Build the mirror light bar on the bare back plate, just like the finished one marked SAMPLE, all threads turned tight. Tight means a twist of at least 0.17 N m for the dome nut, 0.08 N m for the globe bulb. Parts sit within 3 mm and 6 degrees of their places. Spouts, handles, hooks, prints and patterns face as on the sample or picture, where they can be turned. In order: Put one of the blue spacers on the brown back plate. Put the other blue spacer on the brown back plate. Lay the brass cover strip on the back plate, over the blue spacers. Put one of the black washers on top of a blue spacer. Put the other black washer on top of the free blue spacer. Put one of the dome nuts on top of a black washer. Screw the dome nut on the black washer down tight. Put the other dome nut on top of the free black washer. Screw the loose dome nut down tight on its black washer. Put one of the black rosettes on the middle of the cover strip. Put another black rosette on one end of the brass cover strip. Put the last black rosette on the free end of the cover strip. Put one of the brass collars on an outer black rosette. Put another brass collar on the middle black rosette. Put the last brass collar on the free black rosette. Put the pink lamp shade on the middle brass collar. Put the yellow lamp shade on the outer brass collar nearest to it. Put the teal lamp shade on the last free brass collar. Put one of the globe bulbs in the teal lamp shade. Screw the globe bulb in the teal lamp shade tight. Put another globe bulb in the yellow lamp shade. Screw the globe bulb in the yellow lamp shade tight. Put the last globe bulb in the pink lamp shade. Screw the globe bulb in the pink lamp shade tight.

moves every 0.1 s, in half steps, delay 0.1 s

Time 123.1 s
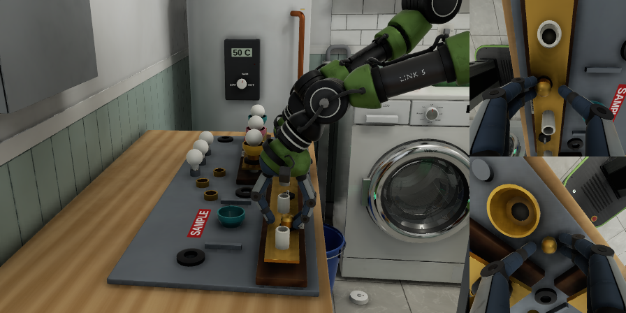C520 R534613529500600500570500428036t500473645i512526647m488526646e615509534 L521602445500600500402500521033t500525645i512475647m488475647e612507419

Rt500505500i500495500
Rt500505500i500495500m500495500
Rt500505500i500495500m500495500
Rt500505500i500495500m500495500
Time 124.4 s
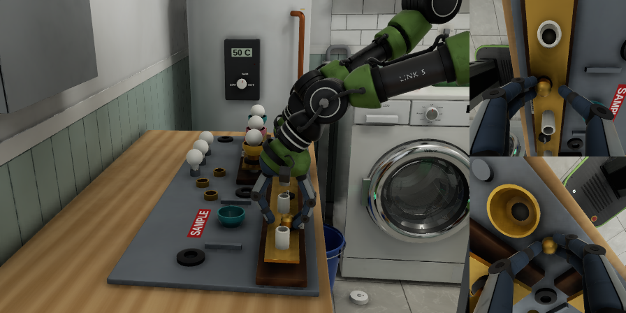C520 R534612529500600500570500428016t500484645i512516646m488517646e615509534 L521601445500600500402500521033t500525645i512475647m488475647e612507418

R502418496500498500500 L489432481500476502500
R499402480498486500500t500508497i500493498 L478416464500460502500
R497400456498470500500t500510496m500492497 L473404452500444500500
R491420427500450500500t500511496i500492497m500491497 L466398444500434500500
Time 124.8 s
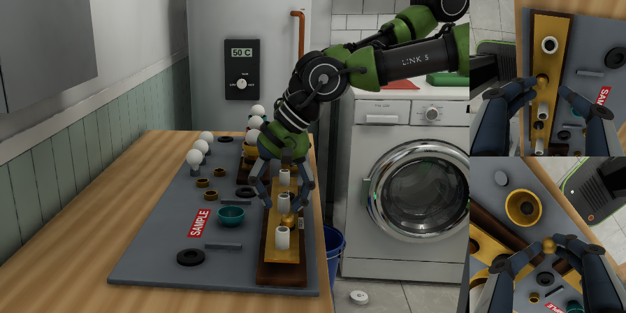C520 R533599527500600500571500430016t500483645i512516646m488517647e622508536 L520591442500600500400500508033t500525645i512475647m488475647e616506418

R487452403500434500500 L464396439500430500500
R483482389500424500500 L462396439498430500500
R482496381500418500500t500510497 L462396439498430500500
R482500379498416500500 L464400443498434500500
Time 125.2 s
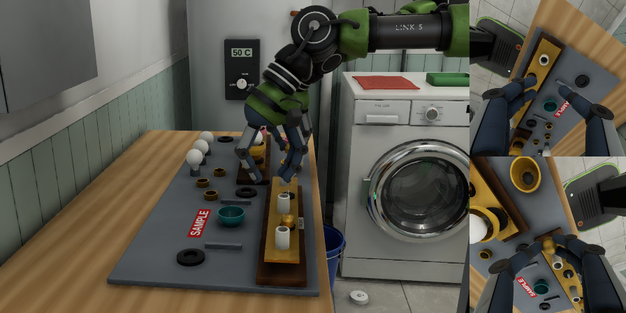C520 R531589512500600500592500461015t500484645i512515646m488517647e623508538 L513572431500600501406500466033t500525645i512475647m488475647e614507420

R484500379498416500500 L469410448500440498500
R484506385498422500500 L475428458500450498500
R487518397498430500500 L482450469498464500500
R489528421498446500500 L489472481498476500500
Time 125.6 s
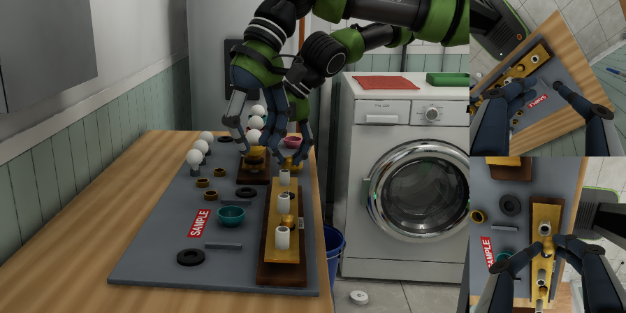C520 R528589490500600501599499511015t500484645i512515646m488517647e615508536 L507556422500600501425500433033t500525645i512475647m488475647e606508422

R495536452498468502500
R497532478498484502500
R502520494 L502498500
R502506500498498500500
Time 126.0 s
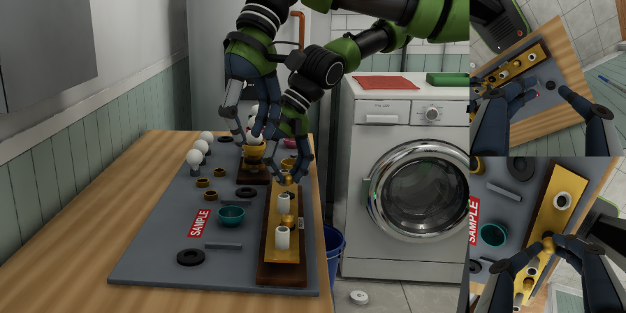C520 R526595479500600501593500536015t500484645i512515646m488517647e609509532 L505553419500600500433500426033t500525645i512475647m488475647e603508423

hold
hold
hold
R500502500
R500506498
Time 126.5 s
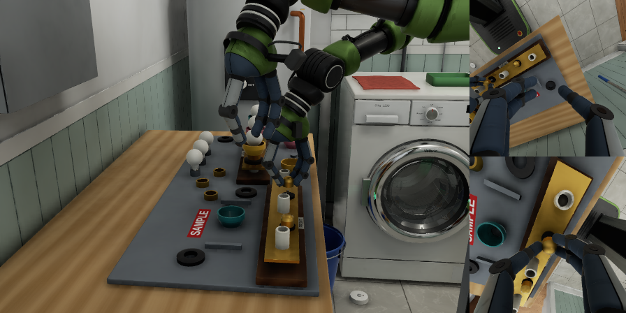C520 R527596479500600500593500537015t500484645i512515646m488517647e609509532 L505553419500600500433500426033t500525645i512475647m488475647e602508423

R502512498
R502518500
R502520502
R502516502
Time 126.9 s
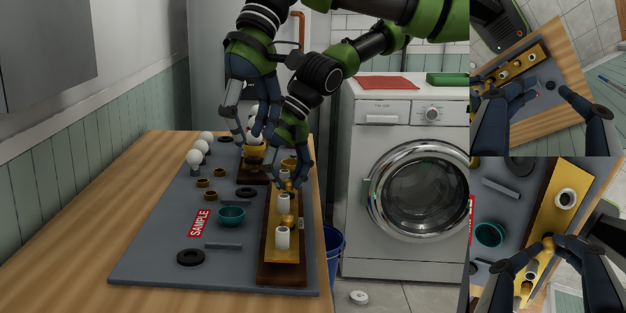C520 R526598479500600500593500537015t500484645i512515646m488517647e608509531 L505553419500600500433500426033t500525645i512475647m488475647e602508423

R502510500
hold
hold
hold
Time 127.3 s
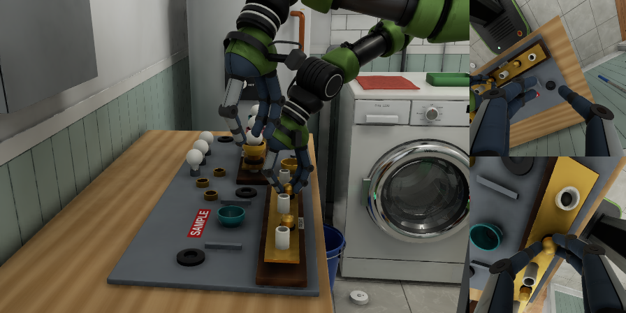C520 R526600479500600500593500537015t500484645i512515646m488517647e607509531 L505553419500600500433500426033t500525645i512475647m488475647e602508423

R502502502500530500500
R504502502500562498500 L502498500
R504502502500592500500
R502500502500610500500
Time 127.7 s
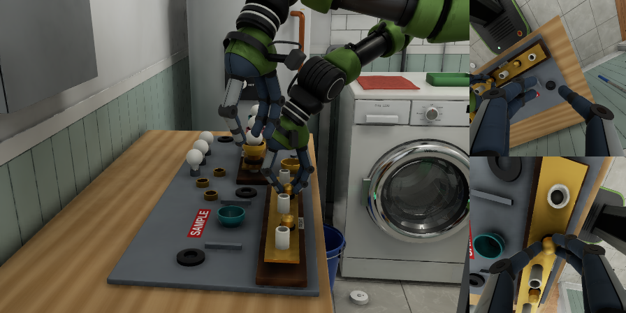C520 R527600479501600500599499515015t500484645i512515646m488517646e606508530 L505553419500600500433500426033t500525645i512475647m488475647e602508423

R502500502502622502500
R502500502502630502500
R504500500502634502500
R502500500502634500500
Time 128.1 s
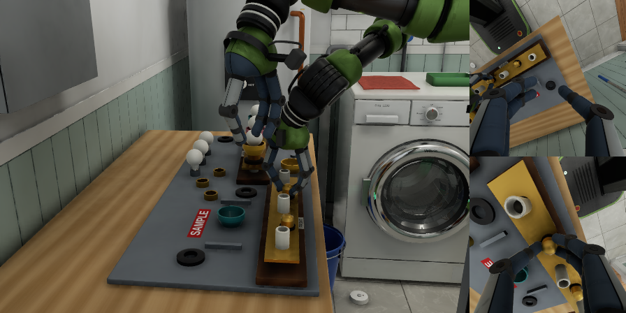C520 R527600479501600499582499443015t500484645i512515646m488517646e600508523 L506552419500600500433500426033t500525645i512475647m488475647e602508423

R502500500502634500500
R502500500502634498500
R502500498502634498500
R502500498502634498500
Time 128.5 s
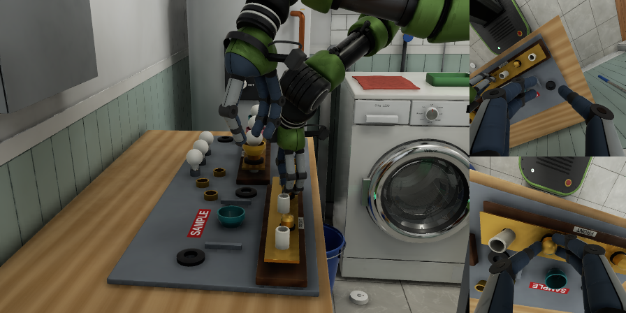C520 R527601479500600499513499401015t500484645i512515646m488517646e589504513 L505552419500600500433500426033t500525645i512475647m488475647e602508423

R502500498502634498500
R500500498500634498500i500494499m500491497
R500500500500634498500
R500500500500634500500
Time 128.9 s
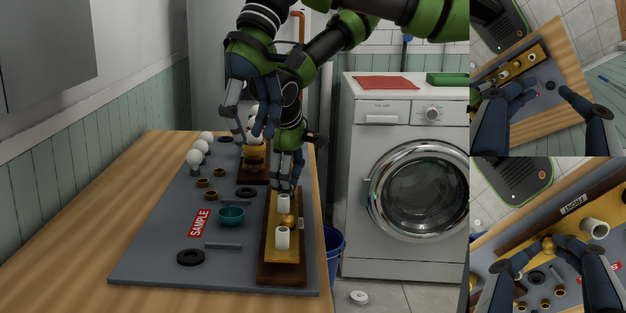C520 R528601479500600499436499423015t500483645i512514646m488516646e577499508 L505552419500600500433500426033t500525645i512475647m488475647e602508423

R500500500500634500500
R500500500500634498500
R500500500498634498500
R500500500498634498500
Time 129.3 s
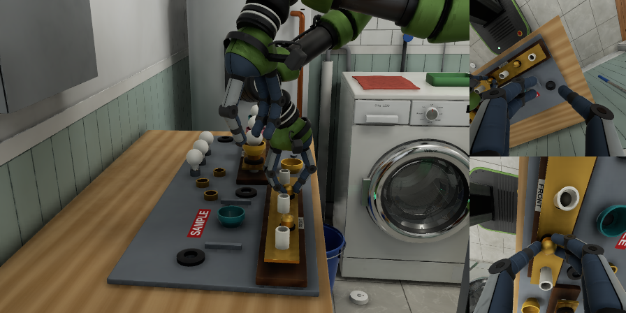C520 R527601479500600500400500495015t500483646i512514646m488516646e574499512 L505552419500600500433500426033t500525645i512475647m488475647e602508423

R500500500498634500500
R498500500498636500500
R498500500498636500500
R500500502498634500500
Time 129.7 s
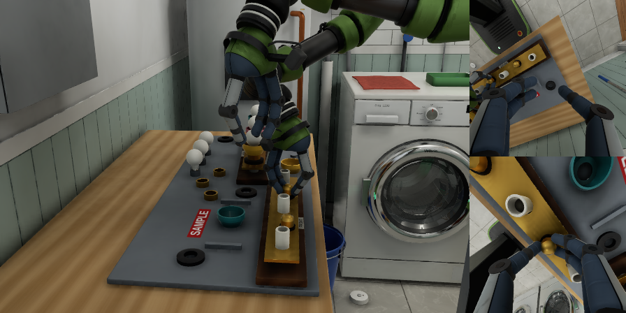C520 R527601478500600500429500571015t500483646i512514646m488516646e583504521 L505552419500600500433500426033t500525645i512475647m488475647e602508423

R500500502498634500500
R500502502500634500500
R500502502500628500500
R500500502500620502500
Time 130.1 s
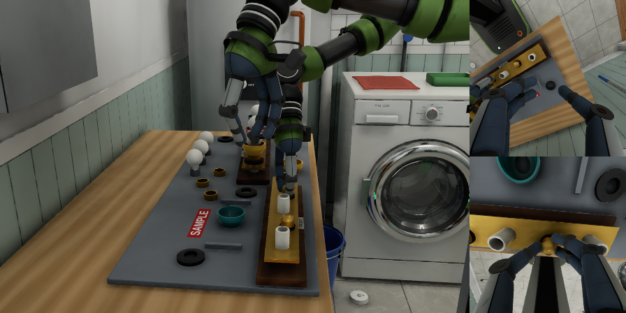C520 R527601478501600501504499600015t500483645i512514646m488516646e597507527 L505552419500600500433500426033t500525645i512475647m488475647e602508423

R502500502498610502500
R502502502498598502500
R502502502498584502500
R502500500500556504500
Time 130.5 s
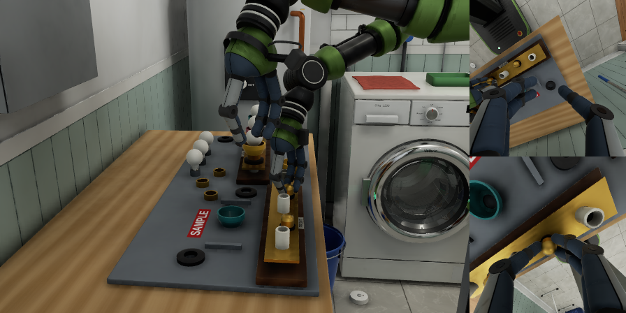C520 R527601479501600500565499576015t500483645i512514646m488516646e605508530 L505552419500600500433500426033t500525645i512475647m488475647e602508423

R500500500500528502500
R500500500500510502500
hold
hold
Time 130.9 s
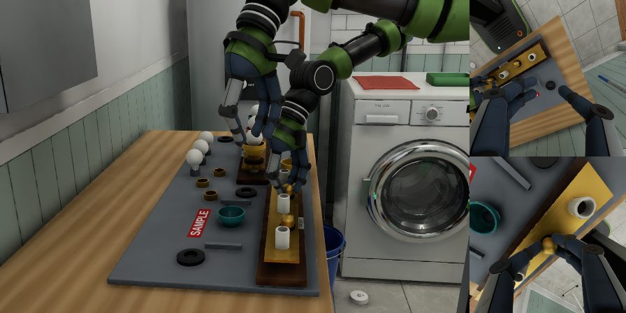C520 R526601479500600500578500563015t500484645i512514647m488517646e607509531 L505552419500600500433500426033t500525645i512475647m488475647e602508423

Rt500509497i500496499m500493498
Rt500503498i500498499m500497499
Rt500499500i500501500m500501500
R502502500500494500500t500498500i500502500m500502500
R504502500500472500500t500497500i500503500m500503500
R504500500500444500500t500496500i500504500m500504500
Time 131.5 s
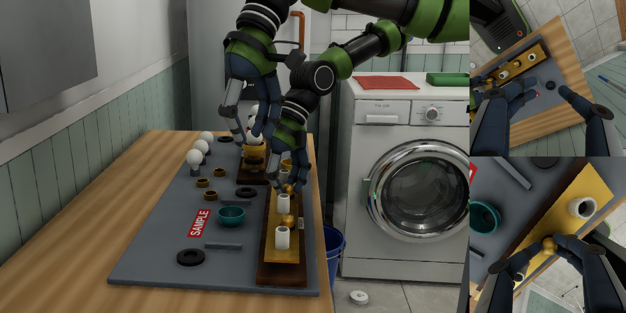C520 R526601479500600500576500565019t500482645i512517647m488519647e607509531 L505552419500600500433500426033t500525645i512475647m488475647e602508423

R504498500500418500500t500492500i500508500m500507500
R502496498498404500500t500492500m500504500
R500496498498392500500t500495500
R500498498498384502500t500499500i500502500
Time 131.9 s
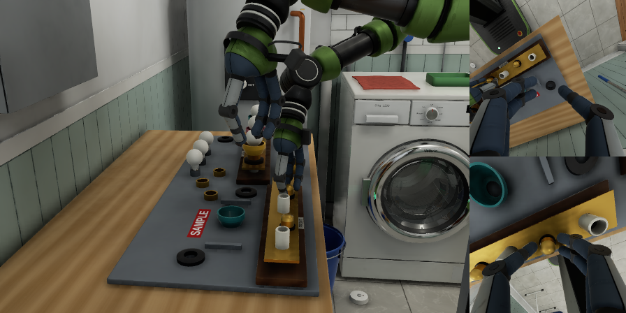C520 R527601479501600501536499593033t500474645i512524647m488524647e604508530 L505552419500600500433500426033t500525645i512475647m488475647e602508423

R500498498498378502500
R502498500498374500500
R502496500500374500500
R504496502500374498500
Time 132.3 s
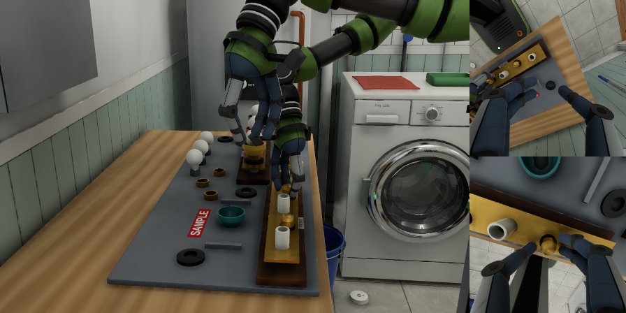C520 R527601479499600500461500592034t500474645i512525647m488524647e593507526 L505552419500600500433500426033t500525645i512475647m488475647e602508423

R504498502500374498500
R504498502500374498500
R502498502500374500500
R502496502502374500500
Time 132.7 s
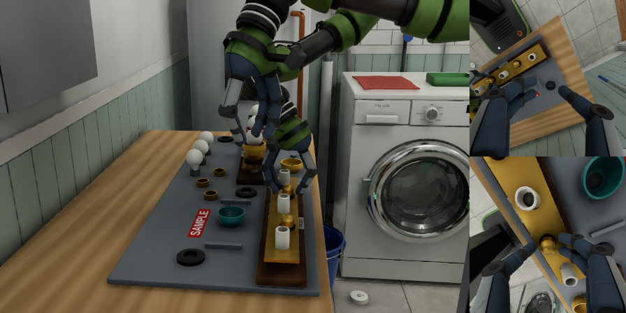C520 R527601479500600499407500537033t500474645i512525647m488524647e580502519 L505552419500600500433500426033t500525645i512475647m488475647e603508423

R502496502502374500500
R502498502502376500500
R504498502500376500500
R502498500500374500500
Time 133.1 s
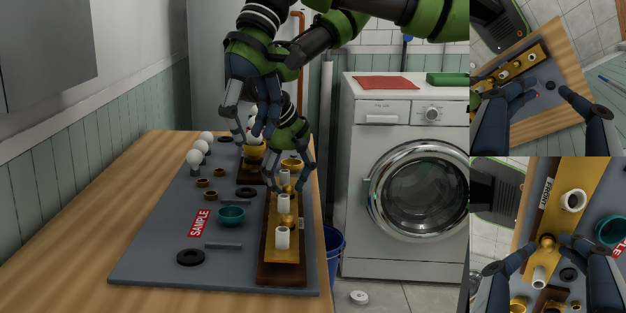C520 R527601479500600499408500461033t500474645i512525647m488524647e573498511 L505552419500600500433500426033t500525645i512475647m488475647e603508423

R502498500500374500500
R502498502502374500500
R502500502502376500500
R500498502500376502500
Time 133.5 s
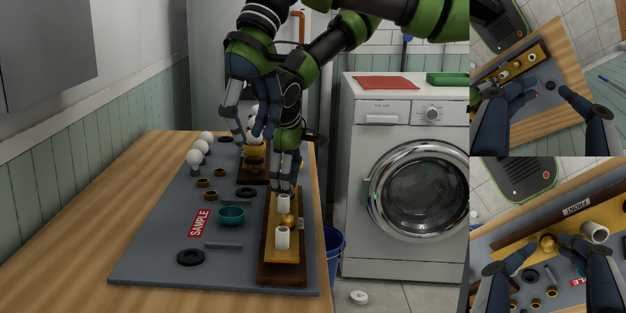C520 R527600479500600499464500407033t500474645i512525647m488524647e578499508 L505553419500600500433500426033t500525645i512475647m488475647e603508423

R502500502500374502500
R502500502500374502500
R502498502500374502500
R502498502500376502500
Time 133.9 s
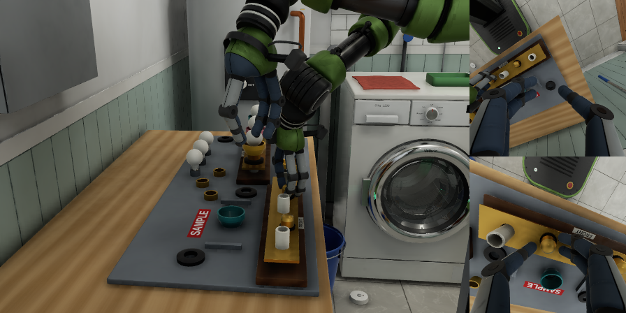C520 R527601479501600499540499409033t500474645i512525647m488524647e589504513 L505552419500600500433500426033t500525645i512475647m488475647e602508423

R502498502500376502500
R502500500500376502500
R502500500500378502500
R502500500498384502500
